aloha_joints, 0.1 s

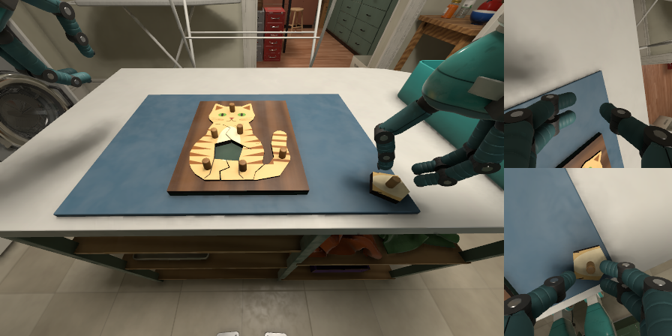R joints 60 67 -62 130 -108 86 9, 336 -215 62, 0 -1 -100, -42 -91 1, 27, tips 0 -22 146, 12 21 147, -12 21 147. L joints 59 80 -57 126 -134 66 53, 499 286 141, 60 1 -80, 76 -30 57, 26, tips 0 22 146, 12 -21 147, -12 -21 147. Torso joints 473. Base. Head 0 50. Camera 185 0 239, 64 0 -77, 0 -100 0
[1.031, 1.394, -1.000, 2.204, -2.345, 1.154, 0.929, 0.21, 0.000, 0.022, 0.146, 0.012, -0.021, 0.147, -0.012, -0.021, 0.147, 1.047, 1.170, -1.077, 2.261, -1.886, 1.507, 0.161, 0.21, 0.000, -0.022, 0.146, 0.012, 0.021, 0.147, -0.012, 0.021, 0.147, 0.473, 0.000, 0.000, 0.000, -0.001, 0.873]

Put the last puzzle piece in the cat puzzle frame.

[1.031, 1.394, -1.000, 2.203, -2.345, 1.154, 0.929, 0.21, 0.000, 0.022, 0.146, 0.012, -0.021, 0.147, -0.012, -0.022, 0.147, 1.046, 1.162, -1.083, 2.253, -1.891, 1.510, 0.160, 0.19, 0.000, -0.020, 0.146, 0.012, 0.019, 0.147, -0.012, 0.019, 0.147, 0.473, 0.000, 0.000, 0.000, -0.001, 0.873]
